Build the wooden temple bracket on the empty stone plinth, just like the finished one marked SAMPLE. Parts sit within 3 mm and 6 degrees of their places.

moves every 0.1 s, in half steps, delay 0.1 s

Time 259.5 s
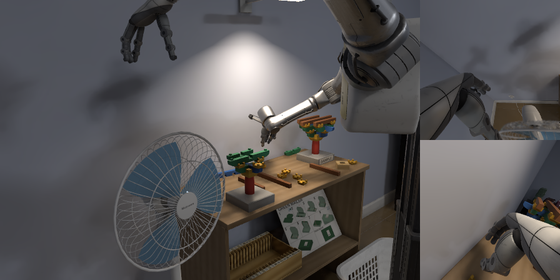C515 R572621687482595525563491577040t514522634i526579635m507578635r489544571e644545627 L462497468500600500594500465104t509510633i525388635m506387635r489387631e531449379

R579540565503518504500e506514492
R581534566499510502500e514504494
R582530564497502501500e514498498
R580524558497498501500e516496499
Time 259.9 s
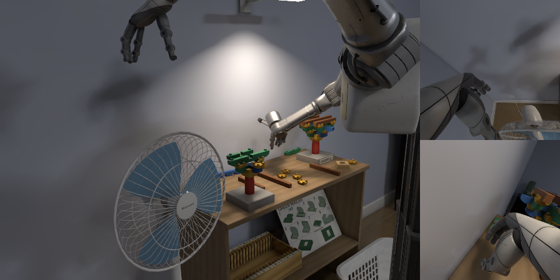C515 R589630702484595528572492569040t514522634i526579635m507578635r489544571e646548625 L463497468500600500594500465104t509510633i525388635m506387635r489387631e531449379

R571518549496498503500e513496500
R555516537e505502498
R538516523499498502500
R522512513500498500500
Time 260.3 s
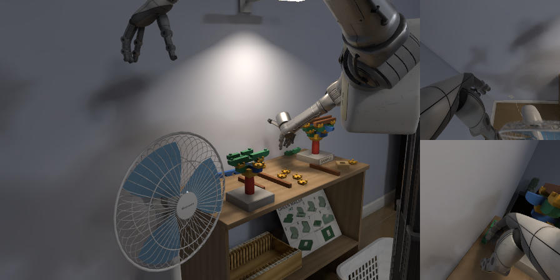C515 R603634712482595525571495570040t514522634i526579635m507578635r489544571e650547625 L463497468500600500594500465104t509510633i525388635m506387635r489387631e531449379

R510506503
hold
hold
hold
hold
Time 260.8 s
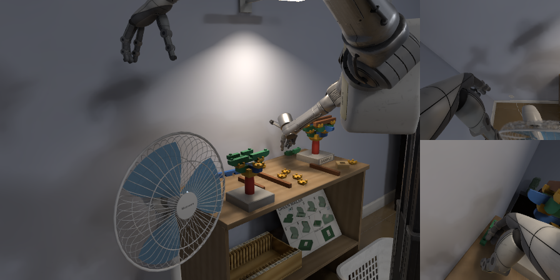C515 R605636713482595525571495570040t514522634i526579635m507578635r489544571e649548625 L462497468500600500594500465104t509510633i525388635m506387635r489387631e531449380

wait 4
Rt500502500i500503501m499501500
Rt503519500i501518501m500512503r500499505
Rt508547492i503550490m500535503r499506533
Rt513567477i502560479m499569488r495547557
Rt513560470i501551473m498569476r492596539
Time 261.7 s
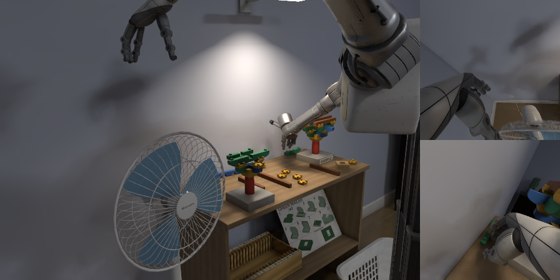C515 R605636713482595525571495570039t519553632i528614632m507603639r489544593e649548625 L462497468500600500594500465104t509510633i525388635m506387635r489387631e531449380

Rt509540472i500524483m498546474r493601502
Rt504516486i500509492m498518484r498562480
Rt500502498i501503496m499501499
Rt499497502i501495504m500480515r500501499
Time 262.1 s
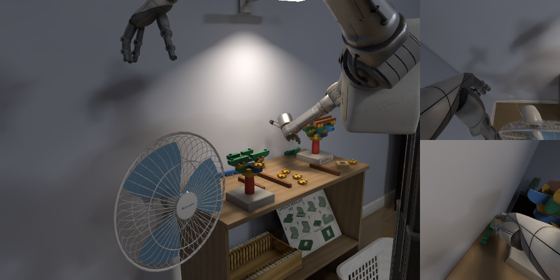C515 R605636713482595525571495570037t530603603i528650610m505663613r481650612e649548625 L462497468500600500594500465104t509510633i525388635m506387635r489387631e531449380

Rt499493502i502483514m500418521r502453520
Rt499490499i502476518m501387480r506402501
Rt498488498i502475516m501412440r508399452
Rt498488501m501463442r505442434
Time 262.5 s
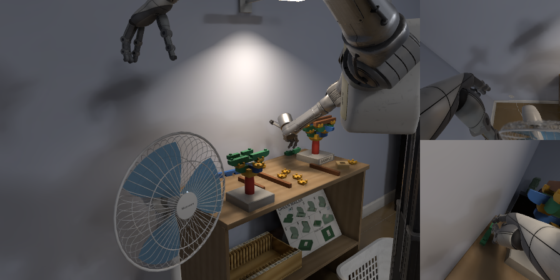C515 R605636713482595525571495570000t529595604i531631625m505558618r486573625e649548625 L462497468500600500594500465104t509510633i525388635m506387635r489387631e531449380

Rt499494498i500491504
Ri500497501m500500494r500501486
R501496498t500498499r500501496
R499502497t500499500
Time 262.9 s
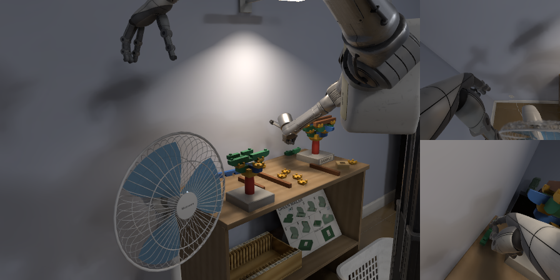C515 R605636713482595525571495570000t528587601i531618631m505543576r489540565e649548625 L462497468500600500594500465104t509510633i525388635m506387635r489387631e531449380

R499516497t500499501m500500497
R498530499t500499501
R498532499
R499528497m501500497
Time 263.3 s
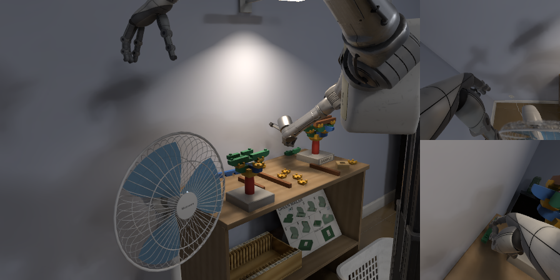C515 R604641714482595525571495570000t527586601i531618631m505543574r489541563e647551624 L463497468500600500594500465104t509510633i525388635m506387635r489387631e531449380

R500522496
R502516496
R502512496
R502508496m500500497
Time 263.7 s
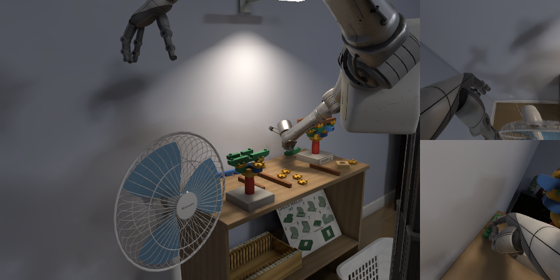C515 R604646713482595525571495570000t527586602i531618631m506544573r489541563e644555622 L462497468500600500594500465104t509510633i525388635m506387635r489387631e531449380

R501502498
R499498497
R496496494
R494496490m500500498
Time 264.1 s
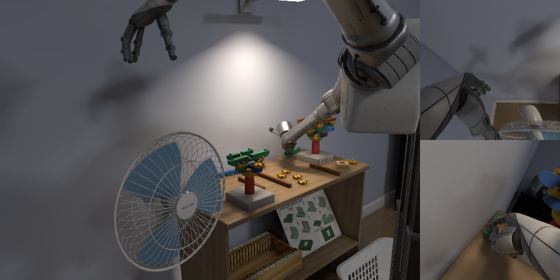C515 R604647713482595525571495570000t527586602i531618631m506544572r489541563e643556621 L462497468500600500594500465104t509510633i525388635m506387635r489387631e531449380

R491496491
R489496490m500500498
R490498488
R488498485
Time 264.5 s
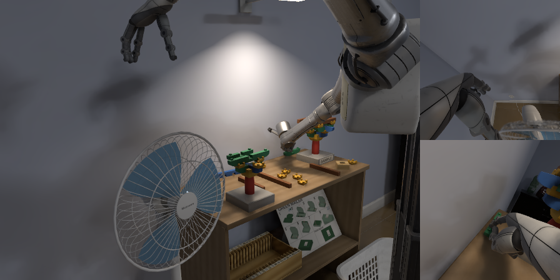C515 R601646712482595525571495570000t527586602i531619631m505544571r489541563e642556621 L462497468500600500594500465104t509510633i525388635m506387635r489387631e531449380

R479498478
R471496474e493500501
R470496471e491500500
R469496469e492502498
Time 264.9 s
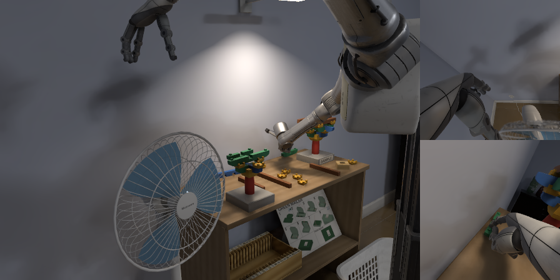C515 R597647707482595525571495570000t527586602i531619631m505544571r489541563e642557621 L463497468500600500594500465104t509510633i525388635m506387635r489387631e531449380

R466498465e490506497
R463498461
R461498458
R462498456
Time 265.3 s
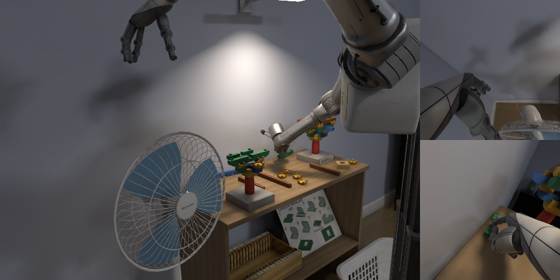C515 R589646700482595525571495570000t527585602i531619631m505544571r489541563e641557621 L462497468500600500594500465104t509510633i525388635m506387635r489387631e531449380

R459498452
R460498451
R463498452e487510495
R467498454e488508496
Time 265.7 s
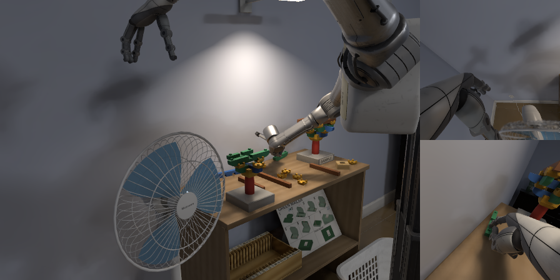C515 R580647690482595525571495570000t527585602i531619631m505544571r489541563e640560619 L462497468500600500594500465104t509510633i525388635m506387635r489387631e531449380

R469496455e487510494
R470498453e487512491
R471498454e486512493
R471498454e486512493
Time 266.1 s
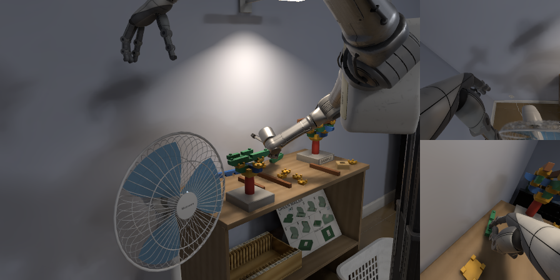C515 R574646681482595525571495570000t527585602i531619631m505544571r489541563e638562618 L462497468500600500594500465104t509510633i525388635m506387635r489387631e531449380

R476498459
R480498465
R486498470
R488498474
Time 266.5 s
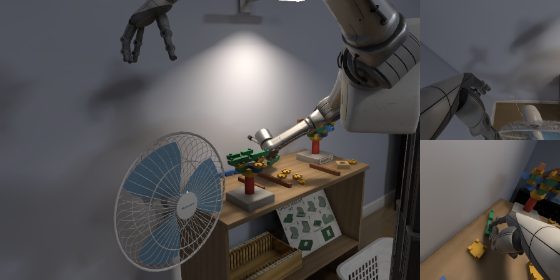C515 R569646673482595525571495570000t527585602i531619631m505544571r489541563e636564616 L462497467500600500594500465104t509510633i525388635m506387635r489387631e531449380

R490498475
R490498479
R495498488
R499496497
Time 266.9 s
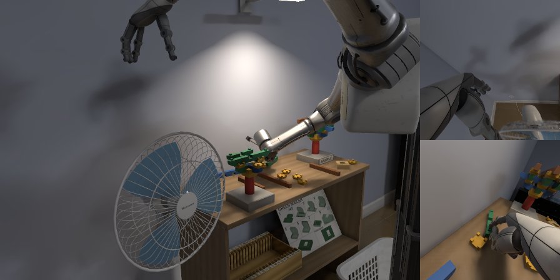C515 R566646669482595525571495570000t527585602i531619631m505544571r489541563e635566615 L462497467500600500594500465104t509510633i525388635m506387635r489387631e531449380

R503492504
R504482504
R504466500
R500452496e510478516
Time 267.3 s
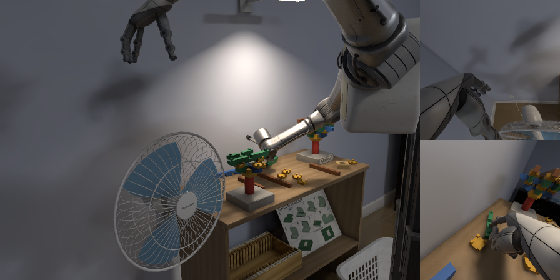C515 R567644669482595525571495570000t527585602i531619631m505544571r489541563e636565616 L462497467500600500594500465104t509510633i525388635m506387635r489387631e531449379

R501448494e509476518
R498458495
R499478497
hold
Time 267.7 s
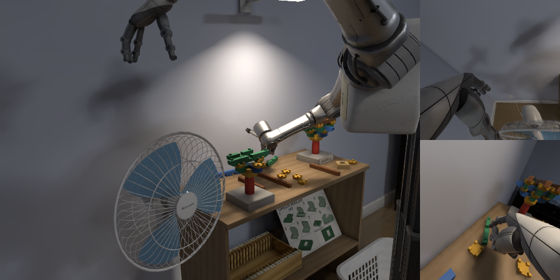C515 R566635669482595525571495570000t527585602i531619631m505544571r489541563e639561619 L462497467500600500594500465104t509510633i525388635m506387635r489387631e531449380

hold
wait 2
R504498497
hold
R503498499
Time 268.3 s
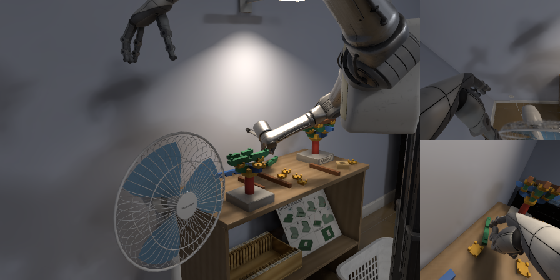C515 R567635669482595525571495570000t527585602i531619631m505544571r489541563e639561619 L462497467500600500594500465104t509510633i525388635m506387635r489387631e531449380

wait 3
Rt498494507i499499501m500499502
Rt494476522i497497502m500499520r500500501
Rt486436534i495495503m500523552r500501504
Rt485423526i495494503m501557560r500501505
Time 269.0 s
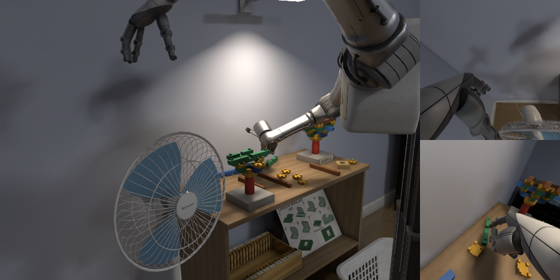C515 R567635669482595525571495570000t525579610i530618632m505542575r489541563e639561619 L462497467500600500594500465104t509510633i525388635m506387635r489387631e531449380

Rt489435510i497496502m501567541r500501505
Rt494460497r500502505
Rm501521500
hold
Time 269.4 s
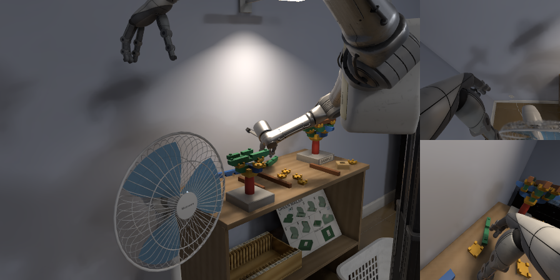C515 R567635669482595525571495570094t510498635i526613635m506606636r489542570e639561619 L462497467500600500594500465104t509510633i525388635m506387635r489387631e531449380

Rt500501500i500499501m500499500
R501488498t501506500i500495500m500493500
R501476498t501509500i500492500m500490500
R500464500t502510500i500491500m500489500
